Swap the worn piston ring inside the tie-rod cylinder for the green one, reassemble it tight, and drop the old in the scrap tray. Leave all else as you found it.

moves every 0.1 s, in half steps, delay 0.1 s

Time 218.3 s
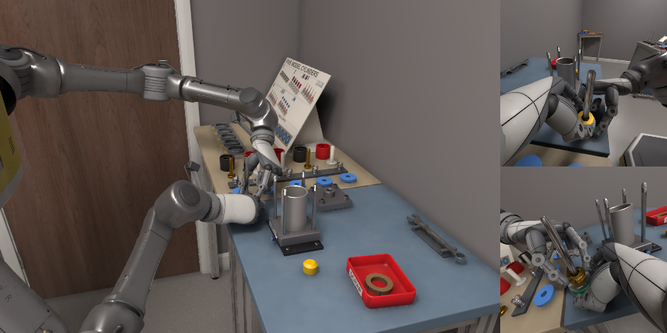C524 R494619452513558580599500484027t514520634i517578635m507548568r489547560e432617337 L495611452452579462439501580019t514475634i516427635m507452568r489454561e426555527

Rt503525494 L496500502502480502500i500499500
Rt503525494 L494500504502452502500t500501500i500498500
Rt503525494 L492500506500444500500t500504500i500494500m500500502r500501502e449472559
Rt503525494 L490500504498448498500m500501506r500502505
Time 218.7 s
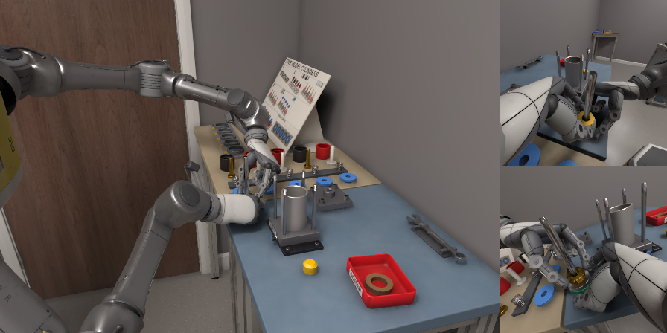C524 R494619452513558580599500484027t514520634i517578635m507548568r489547560e432617336 L494611453460579454424499565021t514476634i516426635m507452568r489454561e422553532

Rt503525494 L494500502500452498500t500502500m500501508r500503507
Rt503525494 L494500502500454500500m500501507r500502507
Rt503525494 L494498502500458500500t500499500m500500506r500500505e483454519
Rt503525494 L490498499498464500500r500500503
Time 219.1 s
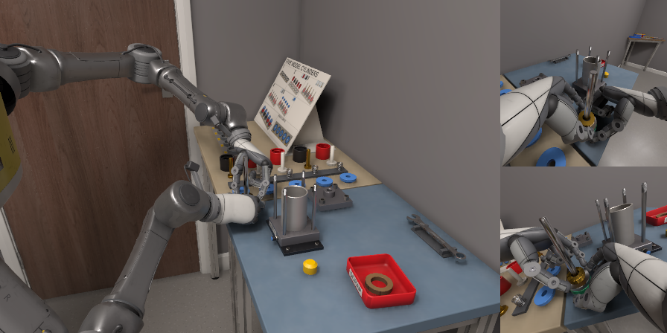C524 R494619452513558580599500484027t514520634i517578635m507548568r489547560e432617336 L495611454479579443406499534025t514479634i516421635m507454577r489457568e415543540

Rt503525494 L488498495498468498500r500500502
Rt503525494 L492500496498468498500
Rt503525494 L494500500498468498500
Rt503525494 L496500498500468500500
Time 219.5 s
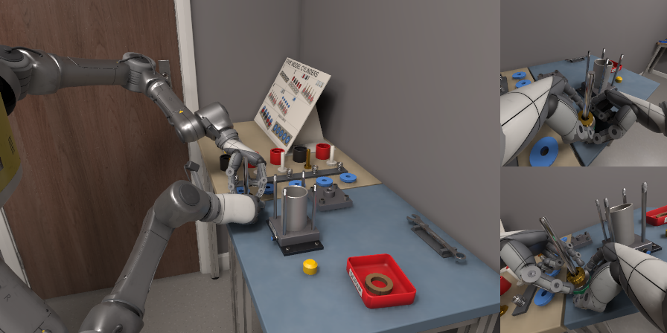C524 R494619452513558580599500484027t514520634i517578635m507548568r489547560e433617336 L494611453493579439401500511025t514478634i516421635m507454580r489457571e408550544

Rt503525494 L496500498500466500500
Rt503525494 L494502498500452500500
Rt503525494 L490502497500426500500
Rt503525494 L490500497500416498500e495616444
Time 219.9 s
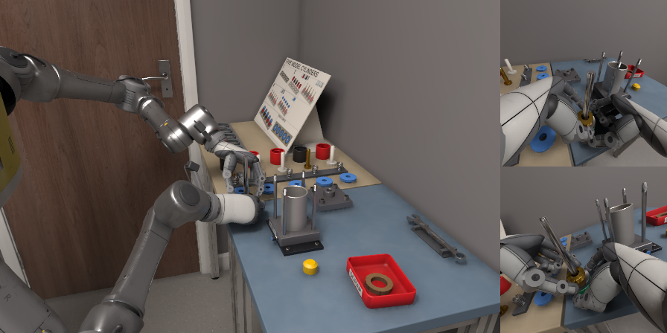C524 R494619452513558580599500484027t514520634i517578635m507548568r489547560e433617336 L493611453512579440402499480025t514478634i516421635m507454580r489457571e401567544

Rt503525494 L492498496500422496500t500499500e515592435
Rt503525494 L494498496500446498500t501496500i500503500e519558447
Rt503525494 L496500496500474500500t501494500i500504500
Rt503525494 Li500504500
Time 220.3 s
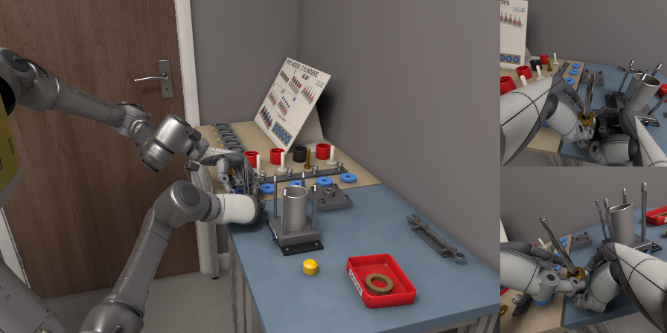C524 R494619452513558580599500484027t514520634i517577635m507548568r489547560e433617337 L493610453539578451422500437022t514476634i516422635m507454580r489457571e402586533

Rt503525494 L500500500502498500500t501495500i500504500
Rt503525494 L500498500502498500500t501496500i500504500
Rt503525494 Lt500501500i500504500
Rt503525494 L500500500500516500500t500497499i500503499
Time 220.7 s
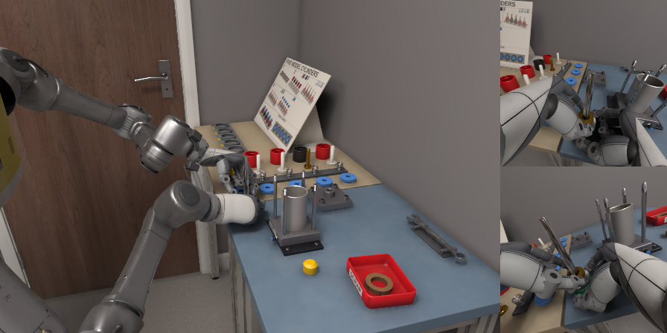C524 R494619452513558580599500484027t514520634i517578635m507548568r489547560e433617336 L493611453540579453424500435017t515472635i516425636m507454580r489457571e402587531

Rt503525494 L504500502500546500500t501491498i501507498m500499498r500499498
Rt503525494 L506500502500572500500t501486496i501511497m500500496r500500497e485418563
Rt503525494 L508498502500588500500t501486497r500500497
Rt503525494 L508496504498576500500t501487497i502511498m500500497r500500497
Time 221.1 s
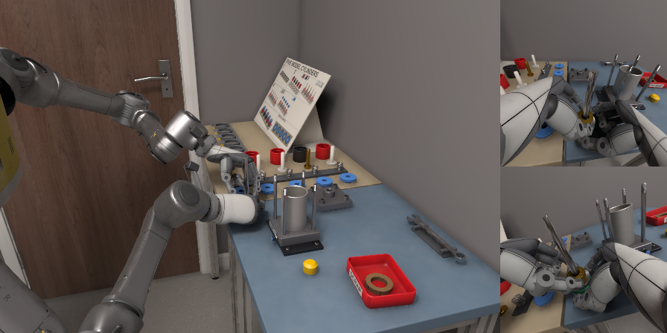C524 R494619452513558580599500484027t514520634i517578635m507548568r489547560e433617336 L493611453519579442405500469015t515471634i516426635m507453577r489457569e400578539

Rt503525494 L506496504498550500500t501488497m500500497r500500497
Rt503525494 L502496500500534500500t501487497m500500497r500500497
Rt503525494 L502496498500528500500t501487497m500500497r500500497
Rt503525494 L502496498498528500500t501488497m500500497r500499497
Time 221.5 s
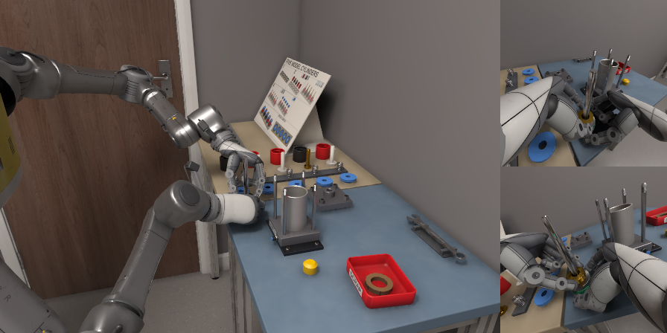C524 R494619452513558580599500484027t514520634i517577635m507548568r489547560e433617336 L493611453497579439400500505015t515471634i517426635m507453573r489457565e404559545

Rt503525494 L502496498500528500500t501488497m500500497r500499497e543408488
Rt503525494 L504498500500528500500t501488497i501512497m500500497e551402477
Rt503525494 L506498502502528500500t501488497m500499497r500499498
Rt503525494 L506496500502530500500t501488497
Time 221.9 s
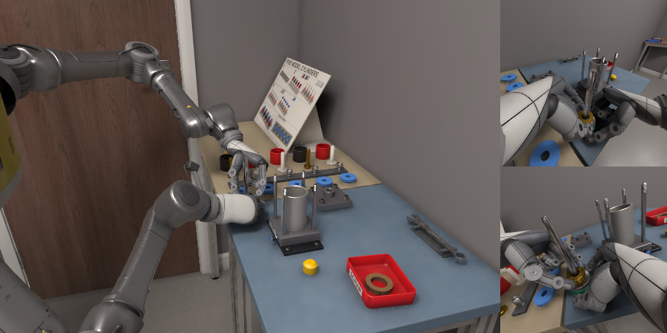C524 R494619452513558580599500484027t514520634i517578635m507548568r489547560e432617336 L494611453484578440403500526016t515472634i517427635m507453570r489456562e412542543

Rt503525494 L504496496502534500500t501487497i501510497m500499499r500499499
Rt503525494 L500496494502538500500t501486497i501509498m500499499r499498499
Rt503525494 L502496494500538500500t501486497
Rt503525494 L502496494500540500500t501486497
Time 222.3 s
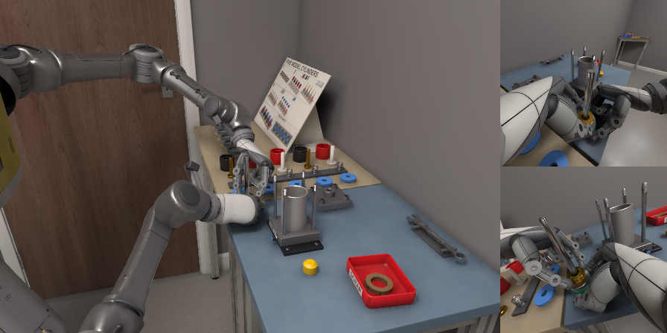C524 R494619452513559580599500484027t514520634i517578635m507548568r489547560e433617336 L494611453470579447413500549017t515472634i516427635m507452568r489454560e417543538

Rt503525494 L502496494500548500500t501487497
Rt503525494 L504496492500558500500t501486497
Rt503525494 L502496492500544502500t501486497
Rt503525494 Lt501487497
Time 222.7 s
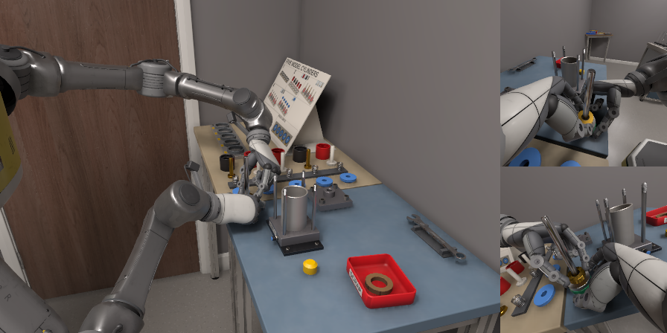C524 R494619452513559580599500484027t514520634i517578635m507548568r489547560e433617336 L494611453453579460436501577017t515472634i516427635m507451567r488453560e424552530

Rt503525494 L498496498500504500500t501487497
Rt503525494 Lt501486497
Rt503525494 Lt501488498i502509498
Rt503525494 Lt500495499i501504499
Rt503525494 L498498498500502500500t500501500i500499500e510494492
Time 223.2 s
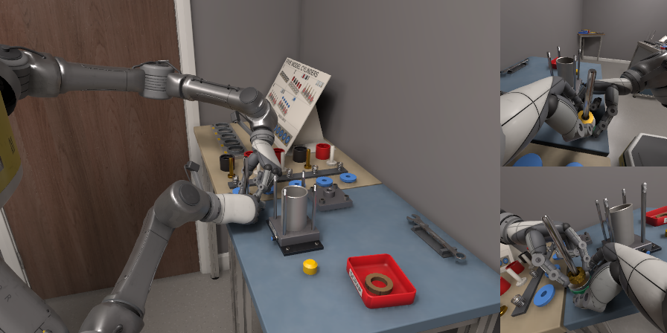C524 R494619452513559580599500484026t514520634i517578635m507548568r489547560e432617336 L494611453452579462439500579017t515472634i516427635m507451567r488453560e427553527

Rt503525494 Le510496492
Rt503525494 Li500499500
Rt503525494 L496498502502478500500t500500499i500499500
Rt503525494 L494498506502450500500t500501500i500497500
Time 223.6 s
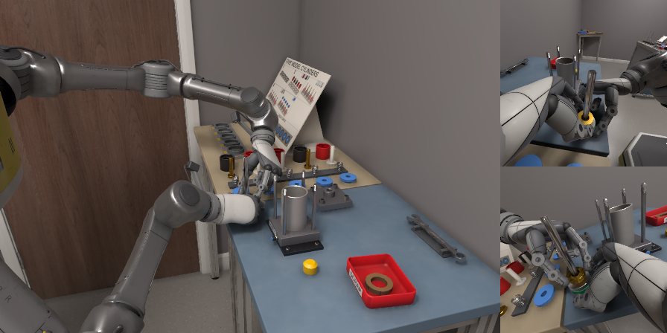C524 R494619452513558580599500484026t514520634i517578635m507548568r489547560e433617336 L494611452451579462439500580020t514475634i516426635m507451567r488453560e427552526

Rt503525494 L492498506500444500500t500504500i500495500m500501503r500501502
Rt503525494 L492498504498452498500m500502507r501503506
Rt503525494 L494500502500456498500m500501509r501503507e475450529
Rt503525494 L496500502500456500500t500501500m500501508r501502507
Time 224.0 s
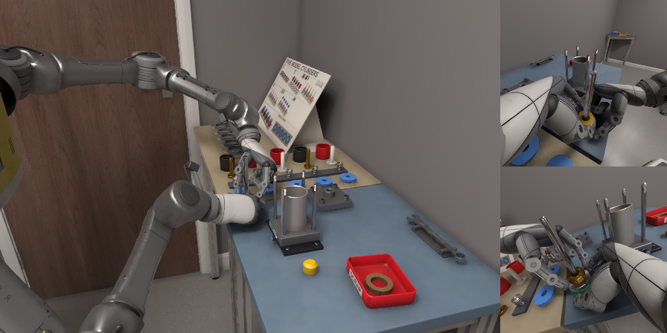C524 R494619452513558580599500484027t514520634i517578635m507548568r489547560e433617336 L494611453467579448415500553025t514478634i516421635m507453570r489454562e418546537

Rt503525494 L492500500498462500500m499500506r500501505e496432508
Rt503525494e500498500 L488498497498470500500r500500504e473516519
Rt503525494 L490498497500474500500e455584528
Rt503525494 L494502502500472498500
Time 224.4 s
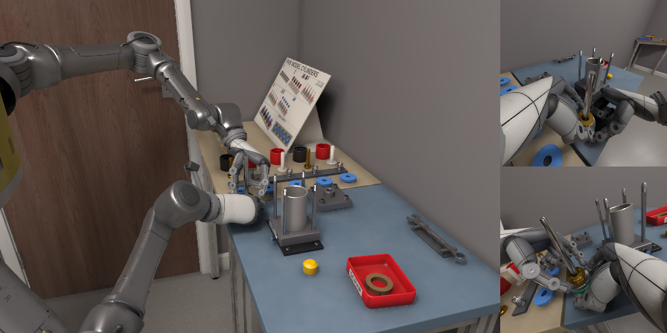C524 R494619452513558580599500484027t514520634i517578635m507548568r489547560e433617336 L494611453482579441404499529026t514479634i516420635m507453579r489457570e414537541

Rt503525494 L496500502498474498500
Rt503525494 L496500500500474498500m500500501
Rt503525494 L498500498500474498500
Rt503525494 L496500498500474500500
